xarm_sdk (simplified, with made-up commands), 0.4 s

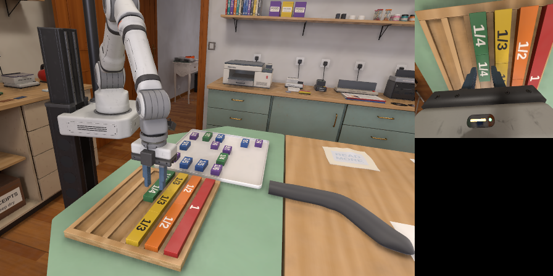R 384 -503 908, 0 0 -100, 98 -22 0, 34. Base. Camera 547 -1098 1295, -4 93 -37, 100 6 6
arm.set_servo_cartesian([383.8, -503.4, 908.5, -179.8, 0.0, 77.2])
arm.set_gripper_position(261)
base.move(0.0, 0.0, 0.0)

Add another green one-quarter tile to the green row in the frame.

arm.set_servo_cartesian([423.0, -448.7, 924.2, -179.7, -0.2, 77.3])
